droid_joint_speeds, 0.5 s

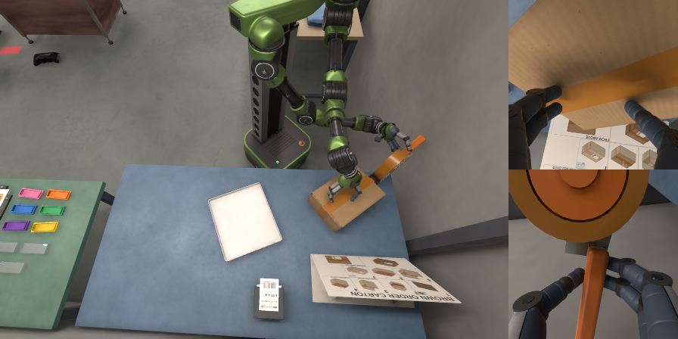R joints -41 30 60 -136 -62 -63, 727 105 941, 98 -20 -1, -1 1 -100, 17, tips 0 -17 144, 12 20 147, -12 15 145. L joints -45 65 35 -39 -81 -76, 689 -293 914, 30 -32 -90, 65 75 -6, 75, tips 0 47 145, 12 -45 146, -12 -45 147. Torso joints 474. Base. Camera 698 -777 1910, -34 25 -91, 64 77 -3

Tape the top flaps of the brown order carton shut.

[0.00, 0.01, -0.02, -0.01, 0.01, -0.04, 0.98, 0.000, 0.000, 0.000, 0.000, -0.002, -0.002, 0.000, 0.002, 0.002, 0.00, 0.00, 0.00, 0.00, 0.00, 0.00, 0.41, 0.000, -0.003, 0.001, 0.000, 0.000, 0.000, 0.000, 0.000, 0.000, -0.001, 0.000, 0.000, 0.000]
